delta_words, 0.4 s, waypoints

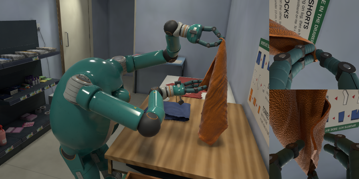R 344 326 1021, 97 -24 -7, 7 0 100, 34, tips 0 -26 146, 12 25 146, -12 25 146. L 387 100 1003, 88 17 -44, 26 -95 15, 0, tips 0 9 147, 12 -7 148, -12 -7 147. Base. Camera 1476, 1 33 94, 100 -3 0

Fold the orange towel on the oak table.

R right 3 up 2 near 1 tipaway 0 close 6t500504500i500496500m500496500 L left 1 tipaway 0t500470482i500523488m500521489 B499500500
